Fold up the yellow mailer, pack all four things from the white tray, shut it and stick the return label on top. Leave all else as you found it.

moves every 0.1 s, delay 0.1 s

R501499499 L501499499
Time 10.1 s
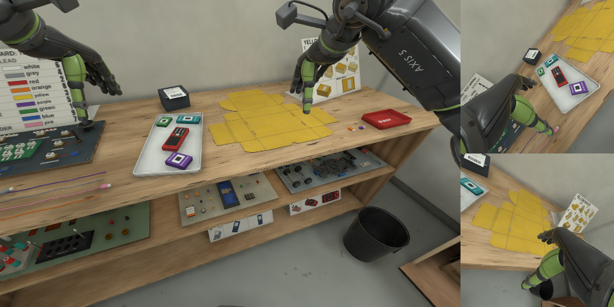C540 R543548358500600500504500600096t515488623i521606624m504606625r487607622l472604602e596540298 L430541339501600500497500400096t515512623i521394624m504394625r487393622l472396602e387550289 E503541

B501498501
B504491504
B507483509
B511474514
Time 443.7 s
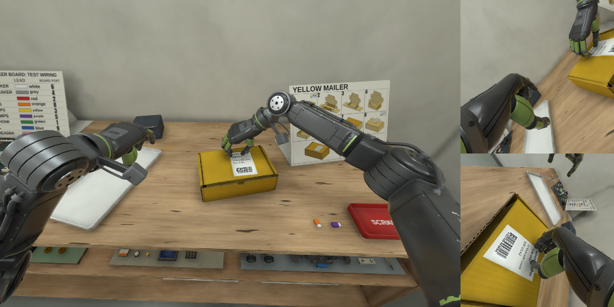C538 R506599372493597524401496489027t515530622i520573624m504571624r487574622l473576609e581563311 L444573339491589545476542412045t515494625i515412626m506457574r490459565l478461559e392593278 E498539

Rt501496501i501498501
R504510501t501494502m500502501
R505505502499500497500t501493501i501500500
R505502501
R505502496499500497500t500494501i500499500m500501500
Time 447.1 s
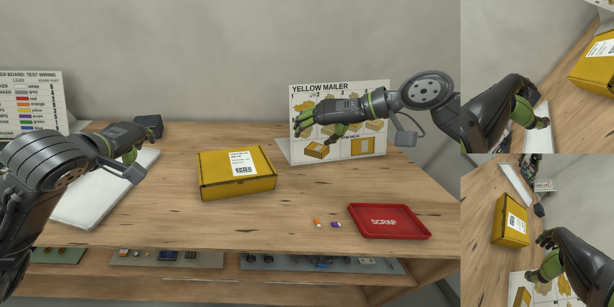C538 R557570354491591540406479526068t515505624i521588625m504588625r487589622l473587610e624557274 L443573339490589545476542412045t515494625i515412626m506457574r490459565l478461559e391593277 E498539

hold
hold
hold
hold
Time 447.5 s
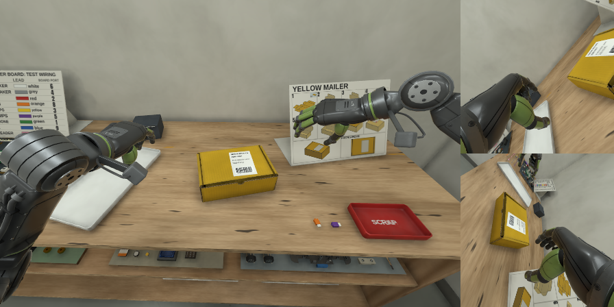C538 R556570354491591540406479526068t515505624i521588625m504588625r487589622l473587610e624557274 L444573339490589545476542412045t515494625i515412626m506457574r490459565l478461559e392593277 E498539

hold
hold
hold
hold
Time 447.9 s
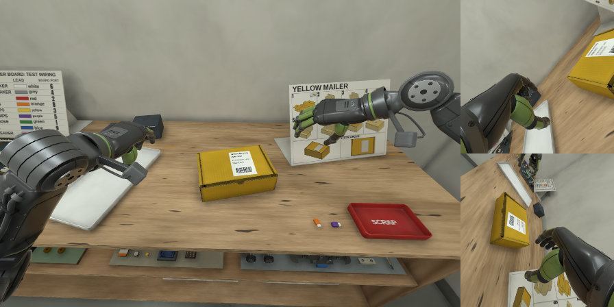C538 R556570354491591540406479526068t515505624i521588625m504588625r487589622l473587610e624557274 L444573339490589545476542412045t515494625i515412626m506457574r490459565l478461559e392593277 E498539

hold
hold
hold
hold
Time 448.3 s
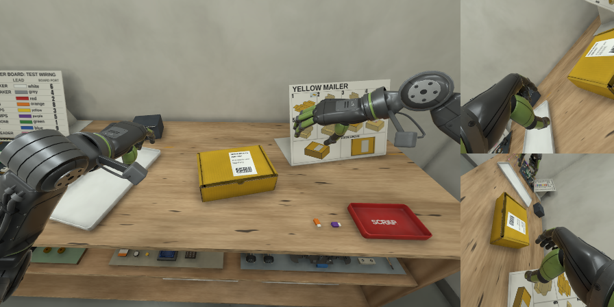C538 R556570354491591540406479526068t515505624i521588625m504588625r487589622l473587610e624557274 L444573339490589545476542412045t515494625i515412626m506457574r490459565l478461559e392593277 E498539

done
